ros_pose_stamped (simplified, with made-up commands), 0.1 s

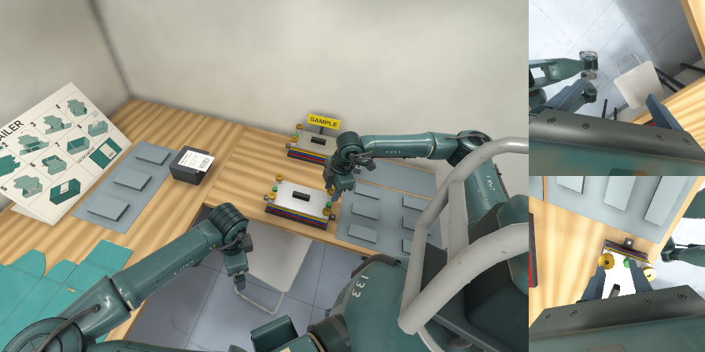R 438 -151 960, 0 0 -100, -99 16 0, 42. L 320 220 998, 0 0 -100, 100 -10 0, 110. Base. Camera 67 263 1654, 58 -26 -77, -39 -92 2
right_pose: {position: {x: 0.4379, y: -0.1514, z: 0.9604}, orientation: {x: -0.647, y: 0.762, z: 0.002, w: 0.000}}
right_gripper: {position: 0.0422}
left_pose: {position: {x: 0.3199, y: 0.2203, z: 0.9976}, orientation: {x: 0.741, y: 0.672, z: 0.001, w: 0.002}}
left_gripper: {position: 0.1100}
base: {forward: 0.0000, left: 0.0000, turn_left: 0.000}

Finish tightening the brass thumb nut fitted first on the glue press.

right_pose: {position: {x: 0.4483, y: -0.1610, z: 0.9597}, orientation: {x: -0.808, y: 0.590, z: 0.000, w: 0.001}}
left_pose: {position: {x: 0.3200, y: 0.2205, z: 0.9978}, orientation: {x: 0.741, y: 0.672, z: 0.001, w: 0.002}}
base: {forward: 0.0000, left: 0.0001, turn_left: 0.000}
